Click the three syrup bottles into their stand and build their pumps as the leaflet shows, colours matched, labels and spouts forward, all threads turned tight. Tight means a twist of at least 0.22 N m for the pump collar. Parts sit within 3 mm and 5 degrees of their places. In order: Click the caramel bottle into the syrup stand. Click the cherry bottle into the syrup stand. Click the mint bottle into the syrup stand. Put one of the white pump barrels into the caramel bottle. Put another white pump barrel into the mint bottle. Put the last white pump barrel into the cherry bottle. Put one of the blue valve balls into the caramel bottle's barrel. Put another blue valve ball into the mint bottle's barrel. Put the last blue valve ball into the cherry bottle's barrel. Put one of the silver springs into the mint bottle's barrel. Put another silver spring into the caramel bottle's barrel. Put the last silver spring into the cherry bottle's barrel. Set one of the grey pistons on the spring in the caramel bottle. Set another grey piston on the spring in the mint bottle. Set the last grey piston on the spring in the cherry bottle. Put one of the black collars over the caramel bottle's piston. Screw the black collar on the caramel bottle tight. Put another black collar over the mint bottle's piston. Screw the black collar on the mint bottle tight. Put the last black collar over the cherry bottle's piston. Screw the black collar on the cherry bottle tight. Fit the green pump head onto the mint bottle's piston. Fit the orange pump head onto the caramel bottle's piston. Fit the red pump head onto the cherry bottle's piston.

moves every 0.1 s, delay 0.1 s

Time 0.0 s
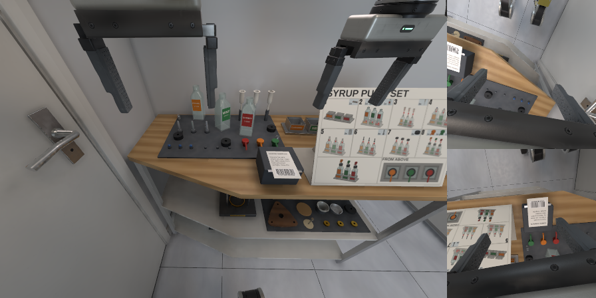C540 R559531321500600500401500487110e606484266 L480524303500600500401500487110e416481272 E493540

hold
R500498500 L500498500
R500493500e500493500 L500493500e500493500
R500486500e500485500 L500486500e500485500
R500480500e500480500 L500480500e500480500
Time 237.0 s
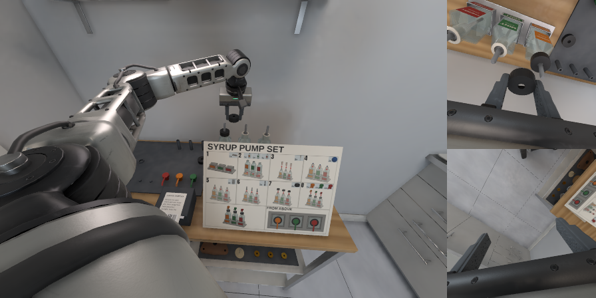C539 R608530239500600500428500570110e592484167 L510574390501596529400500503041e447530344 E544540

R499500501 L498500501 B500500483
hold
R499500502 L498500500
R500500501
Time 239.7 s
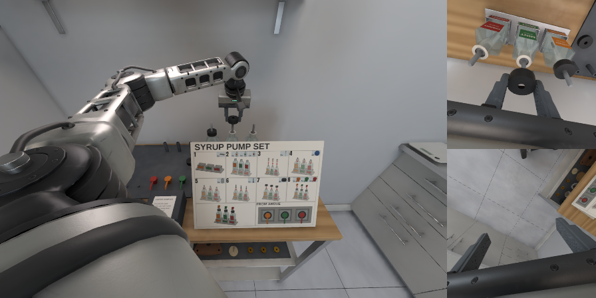C539 R608530239500600500428500570110e593484169 L509575390501596529400500505041e444531343 E544540

hold
L500502500
L500505499
L500509499
L500514500
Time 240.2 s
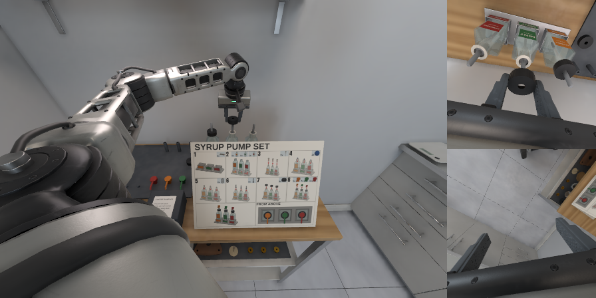C539 R608530239500600500428500570110e593484169 L509577390501596529400500505041e443532343 E544540

L500518501
L500520501
L500518501
L500516500
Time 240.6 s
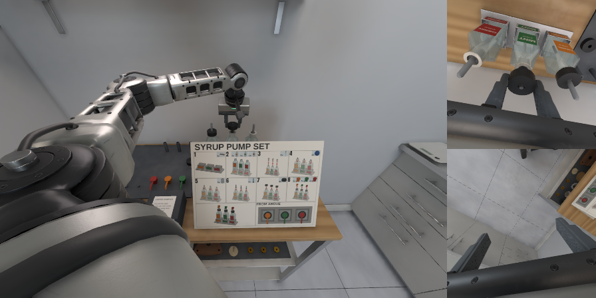C539 R608530239500600500428500570110e593484169 L509585390501596529400500505041e443535343 E544540

L500511500
L500506500
L500502500
hold
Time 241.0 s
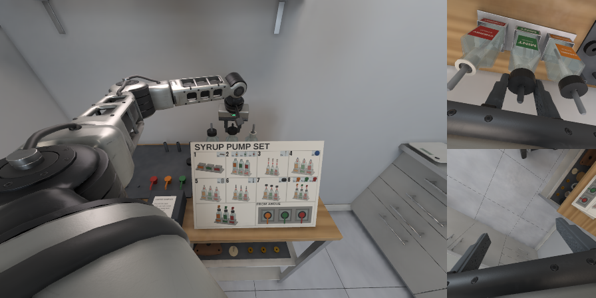C539 R608530239500600500428500570110e593484169 L509589390501596529400500505041e443536342 E544540

hold
L500500500499500500510
L500500500499500500509
hold
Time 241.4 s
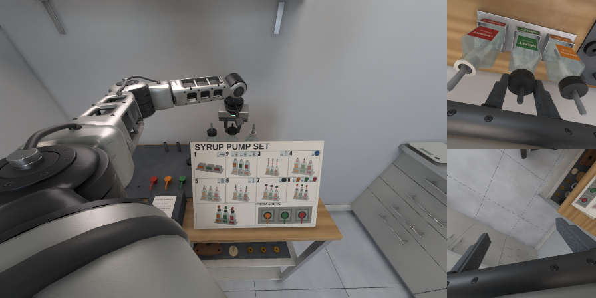C539 R608530239500600500428500570110e593484169 L509589390501596528400500505051e443536343 E544540

hold
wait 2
L500500500498500500500
L500500500496500500500
L500501500492500500500
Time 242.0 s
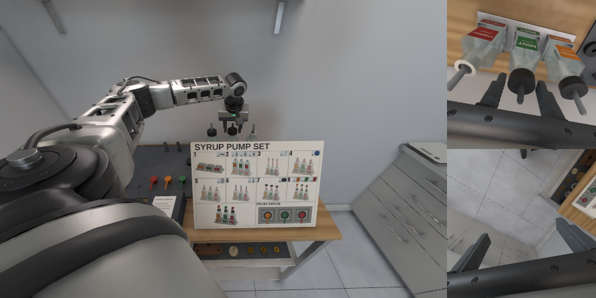C539 R608530239500600500428500570110e593484169 L509589390501596526400500505050e444536343 E544540

L500501499488500500500
L500501499486500501500
L500501499487500501500
L500501499490500500500
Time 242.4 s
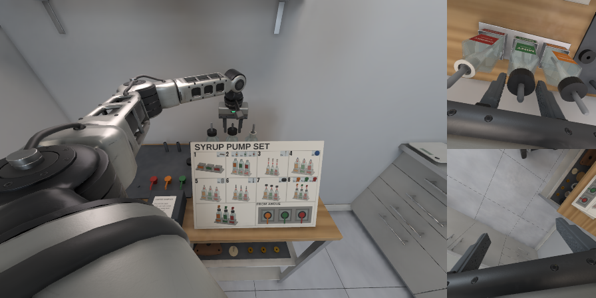C539 R608530239500600500428500570110e593484169 L509589390501600508400500505050e450536344 E544540

L500501499494500500500
L500500500497500500500
hold
hold
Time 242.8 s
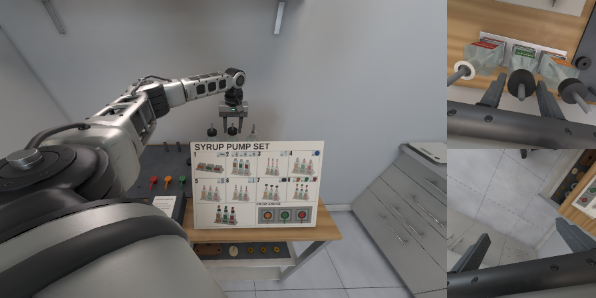C539 R608530239500600500428500570110e593484169 L509590389501600500400501505050e452536344 E544540

hold
L500500500500500500488
hold
hold
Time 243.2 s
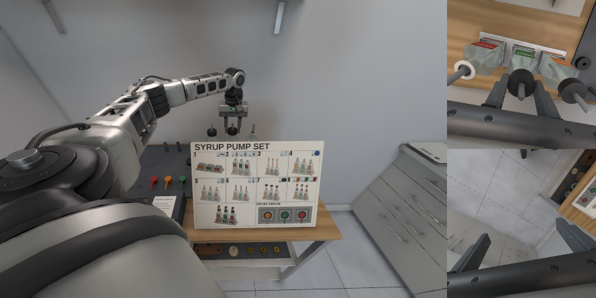C539 R608530239500600500428500570110e593484169 L509590389501600500400501505042e452536344 E544540

hold
L500501500500504501495
L500503500500512501500e501498500
L500504500500524501500
L500504500500539500500
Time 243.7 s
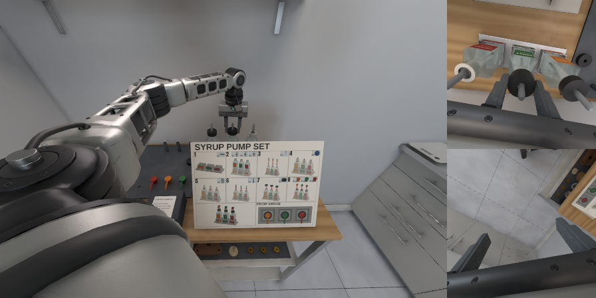C539 R608530239500600500428500570110e593484170 L509590390500600500401500513041e453536344 E544540

L500504500500548500500
L500504500500551501500
L500504500500552501500e499498499
L500504500500552500500e499496500
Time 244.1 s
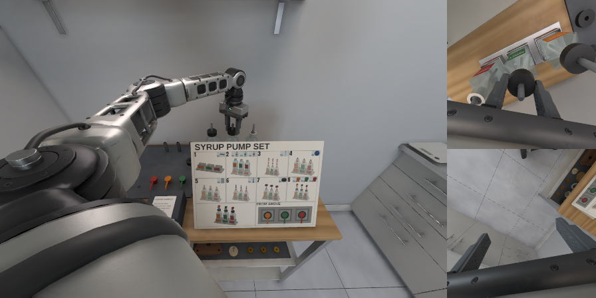C539 R608530239500600500428500570110e593484170 L509590390500600500430500572041e453536344 E544540

L500504500500551500500
L500504500500551500500
L500504501500551500500
L500504501501551500500
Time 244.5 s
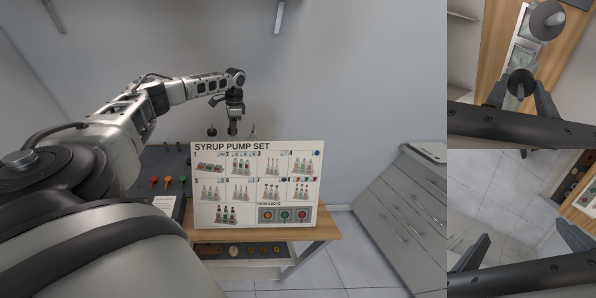C539 R608530239500600500428500570110e593484170 L509590390500600500511500599041e453535344 E544540

L500504501501552500500
L500504501500552500500e500499500
L500504501500551500500e500498500
L500504501501551500500e499499500
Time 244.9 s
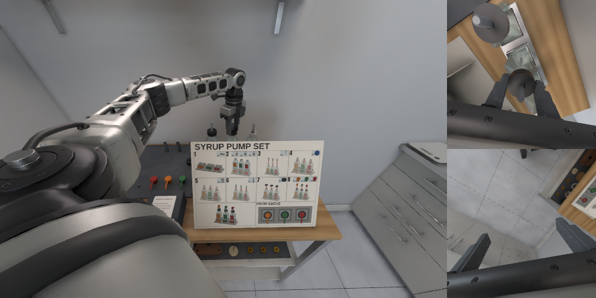C539 R608530239500600500428500570110e593484170 L509590390500600500578500563041e453535345 E544540

L500504501501551500500
L500504501500551500500
L500504501500552500500
L500504501501552500500
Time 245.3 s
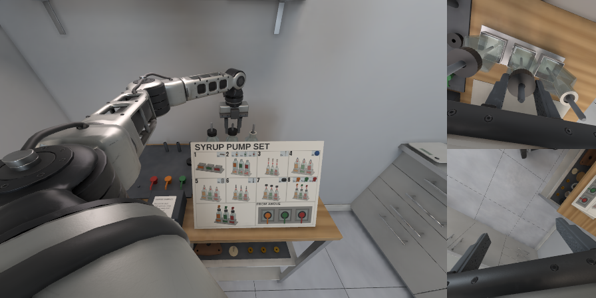C539 R608530239500600500428500570110e593484170 L509590390500600500600500490041e453535345 E544540

L500503500501544500500
L500502500500531500500
L500502500500518500500e499497500
L500501500
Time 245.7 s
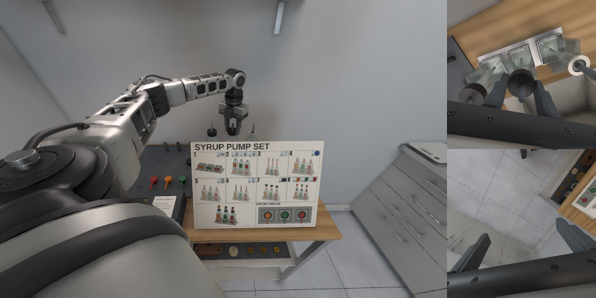C539 R608530239500600500428500570110e593484169 L509590389500600500578500438041e452535344 E544540

L500501500500502500500
hold
hold
L500501500500500500510
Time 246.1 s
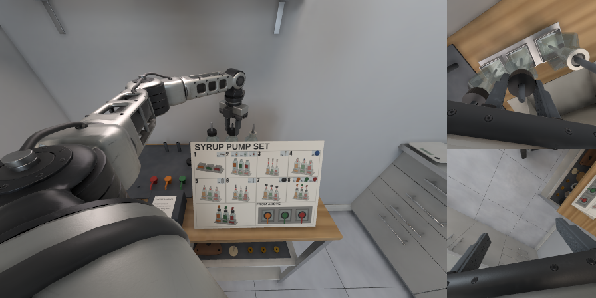C539 R608530239500600500428500570110e593484169 L509590389500600500576500435041e452535344 E544540

L500501500500500500509
hold
hold
L500500500500496500500
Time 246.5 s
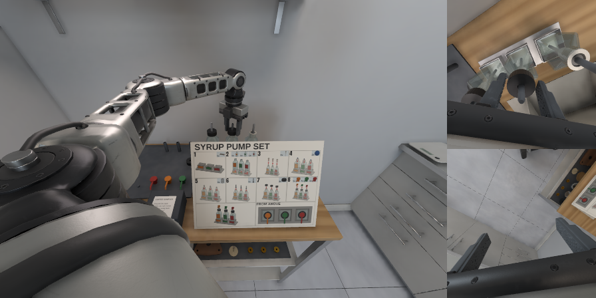C539 R608530239500600500428500570110e593484169 L509590389500600500576500435050e452535344 E544540

L500500500500488500500
L500500501500475500500
L500500500500460500500
L500500500500450500500
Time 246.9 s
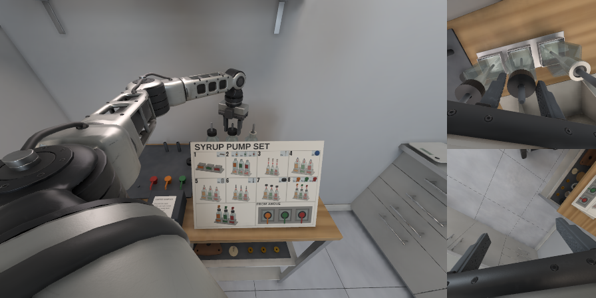C539 R608530239500600500428500570110e593484169 L509590390500600500591500460050e452535344 E544540

L500500500500447500500e500499500
L500500500500447500500
L500500500500448500500
L500500500500448500500
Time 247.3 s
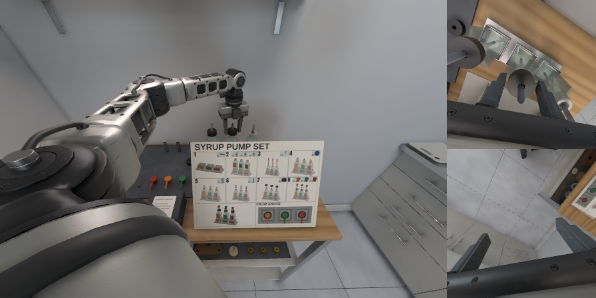C539 R608530239500600500428500570110e593484169 L509590390500600501593500538050e452535344 E544540

L500500500500447500500e500498500
L500500500500447499500
L500500500500447499500
L500500500499447500500
